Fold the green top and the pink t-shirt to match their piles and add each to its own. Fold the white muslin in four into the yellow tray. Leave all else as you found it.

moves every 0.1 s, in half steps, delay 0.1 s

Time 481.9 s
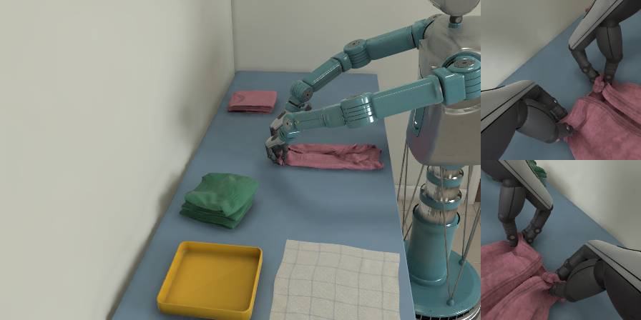C531 R530739664514597480401512488000t515537625i521551626m505550627e607666712 L525739638520597514587489453000t516464625i522448626m502452625e577659568

R503474500 L503474500502500504500t504462481
R504468498502500504500 L504468498502500504500
R506464499501500506500 L507464501501500506500
R508464499502500507500 L508462499501500506500
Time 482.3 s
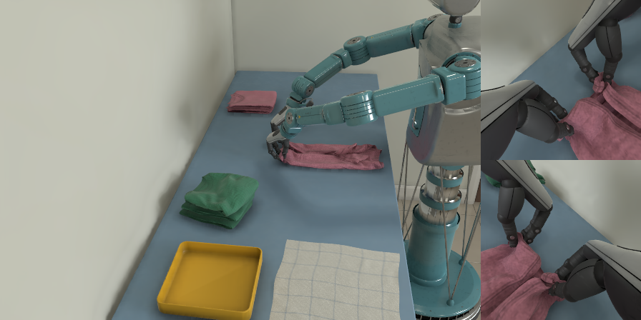C531 R531733664510598480401508488000t515537625i521551626m505550627e607663716 L526732638516598515588492453000t516464625i522448626m502452625e576654564

R511462499501500508500 L511464499502500507500e495470481
R513464497501500508500 L513464497502500510500
R517468498501500508500 L517466498502500510500
R518470497501500508500 L517470498501500508500
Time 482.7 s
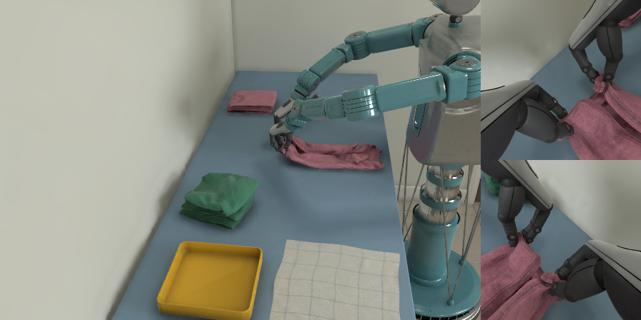C531 R534725664504598481401502488000t515537625i521551626m505550627e609660722 L529725638510598516588499453000t516464625i522448626m502452625e576649559

R515474497501500508500 L514476498501500506500
R511482499501500506500 L513482500501500506500
R507490498 L508490499
hold
